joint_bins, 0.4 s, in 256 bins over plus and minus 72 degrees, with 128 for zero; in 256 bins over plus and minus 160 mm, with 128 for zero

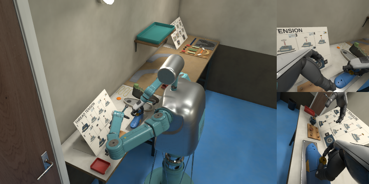R joints 65 50 -85 136 36 -63 44, 361 -91 74, 0 0 -100, 68 73 0, 15, tips 16 26 107, 18 67 108, 6 44 63. L joints 80 62 -84 132 63 -41 85, 403 81 187, -24 -67 -70, -97 18 15, 85, tips 15 3 125, 21 -96 125, 4 -96 126. Torso joints 296. Base. Camera -251 1302 1405, 32 -74 -59, -91 -41 2

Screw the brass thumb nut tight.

153 126 110 104 205 154 22 42 129 128 128 127 128 128 128 128 133 128 128 128 128 128 128 128 226 128 128 128 128 128 128 128 128 128 128 128 128 128
